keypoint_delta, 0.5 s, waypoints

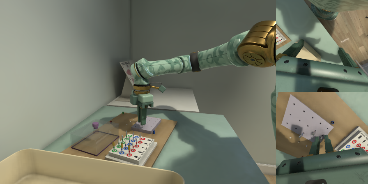R 14 280 647, 0 100 0, 40 0 -92, 17. L 273 16 189, 0 100 0, 40 0 -92, 110. Base. Camera 335, 0 24 97, 100 0 0

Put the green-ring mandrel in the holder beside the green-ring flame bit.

R500502500507500485494500515 L500500500 B500500500
